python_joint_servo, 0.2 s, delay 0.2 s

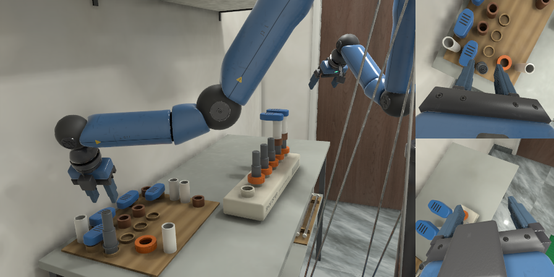R joints 24 -3 131 0 -83 0, 489 -397 370, 65 -29 -71, -40 -91 0, 94. L joints 57 25 64 26 -93 82, 433 573 179, 34 -30 -89, -67 -75 0, 42. Torso joints 824. Base. Camera -384 793 542, 80 -54 -27, -57 -82 -5
right.servo_j([0.421, -0.059, 2.285, 0.003, -1.441, -0.004])
right.gripper.move(0.094)
left.servo_j([0.989, 0.444, 1.123, 0.462, -1.632, 1.436])
left.gripper.move(0.042)
torso.move(0.824)
base.move(0.000, 0.000, 0.000)

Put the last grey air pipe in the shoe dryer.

left.servo_j([0.990, 0.464, 1.001, 0.461, -1.541, 1.389])
